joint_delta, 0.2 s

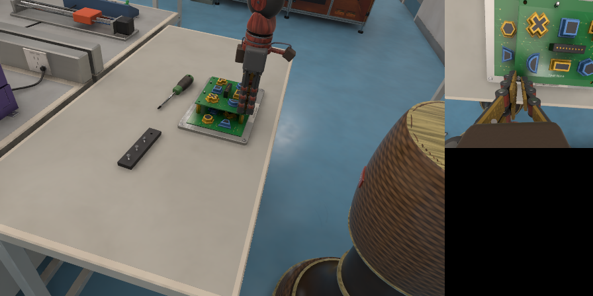R joints 4 19 36 97 0 28 -22, 544 -39 74, 0 0 -100, 31 -95 0, 8. Torso joints 261. Camera 335 660 531, 27 -71 -65, -90 -43 11

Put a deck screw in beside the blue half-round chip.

R500500502501509498711498
